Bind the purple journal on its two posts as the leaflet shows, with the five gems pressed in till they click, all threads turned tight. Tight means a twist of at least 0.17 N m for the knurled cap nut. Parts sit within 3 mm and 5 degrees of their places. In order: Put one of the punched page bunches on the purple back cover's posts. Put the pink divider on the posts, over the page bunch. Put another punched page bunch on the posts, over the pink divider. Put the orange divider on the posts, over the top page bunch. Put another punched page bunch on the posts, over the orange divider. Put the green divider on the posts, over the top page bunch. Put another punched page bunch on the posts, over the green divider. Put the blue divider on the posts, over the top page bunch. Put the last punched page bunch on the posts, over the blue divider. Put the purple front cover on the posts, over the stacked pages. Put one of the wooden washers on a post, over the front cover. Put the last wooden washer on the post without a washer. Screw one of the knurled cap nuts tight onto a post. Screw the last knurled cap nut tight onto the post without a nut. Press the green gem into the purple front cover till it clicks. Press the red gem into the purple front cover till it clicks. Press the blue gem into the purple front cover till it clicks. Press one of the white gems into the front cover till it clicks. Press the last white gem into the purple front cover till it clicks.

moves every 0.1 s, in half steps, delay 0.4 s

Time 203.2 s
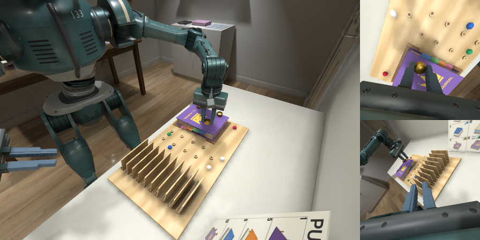C539 R431571310582542538521540411012e313534302 L523605380500600500405500531024e514550454

L498500550500412500500e490474546
L496500550500412500500
L496498550500412500500
L498498550500412500500
L498500550500410500500
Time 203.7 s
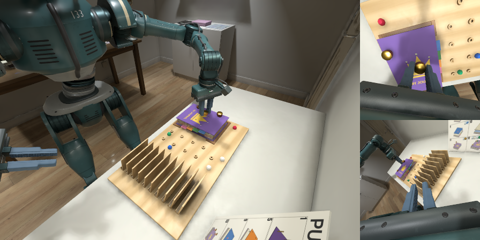C539 R431571310582542538521540411012e313534302 L522605394500600499414499449024e511547468

L496500550502412500500
L496500552502412500500
L498502548500416500500
L498506544500422500500
L498512532500444500500
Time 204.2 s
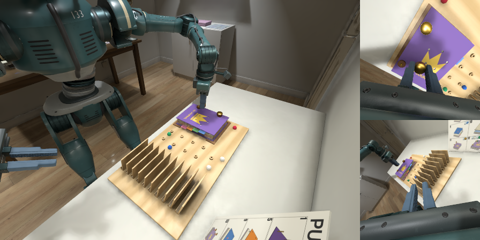C539 R431571310582542538521540411012e313534302 L522605408500600499482499402024e507539481

L500516514500476500500
L500514504
hold
hold
L500500498
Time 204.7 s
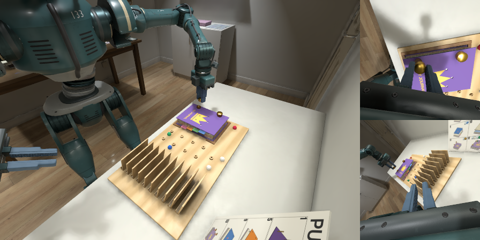C539 R431571310582542538521540411012e313534302 L521607420501600499552499415024e502531490

hold
L500500500500498500500
L498504498
L494508496
L490514494500502502500
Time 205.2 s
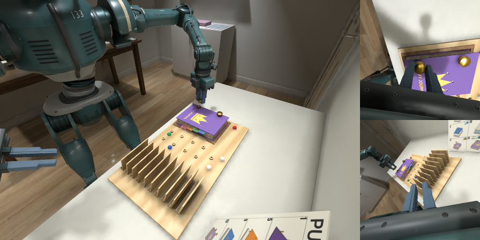C539 R431571310582542538521540411012e313534302 L521609420501600499554499416024e502531490

L490516496
L494514498
L498512500498492500500
L500508500498478500500
L500506500500454502500
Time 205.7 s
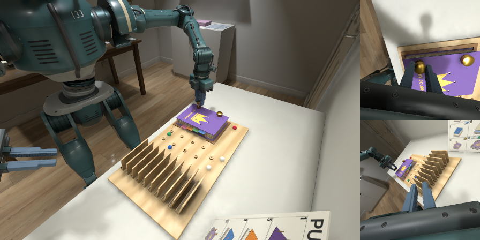C539 R431571310582542538521540411012e313534302 L519611419500600499554499416024e503533489

L500504498502426502500
L502504500502412500500
L502504500502412500500
L500502500500424500500
L500504498500448500500
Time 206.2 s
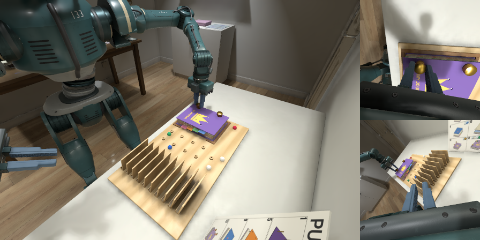C539 R431571310582542538521540411012e313534302 L519613419499600498574500433024e503533489

L500502500500470500500
L500502500500486500500
hold
hold
L500502500500546500500
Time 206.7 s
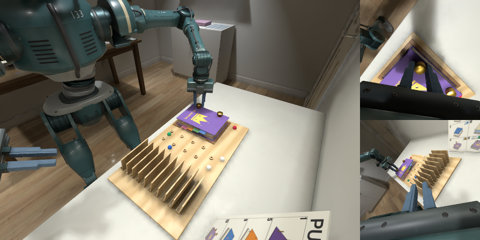C539 R431571310582542538521540411012e313534302 L519614419500600498600500491024e503534489

L500502500500594500500
L500502500500610500500
L500502500498610500500
L500502500498610500500
L500502500498612498500
